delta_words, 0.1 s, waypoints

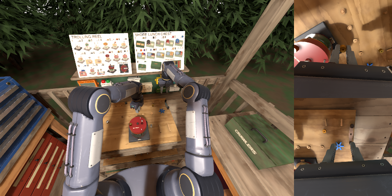R 144 538 625, 0 100 0, 98 0 22, 38. L -69 590 465, 0 100 0, 41 0 91, 16. Base. Camera 722, 0 70 71, 100 0 0

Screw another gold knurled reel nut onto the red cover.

R right 0 tipaway 0 L right 13 up 28 near 41 ccw 38 close 16 B500500500
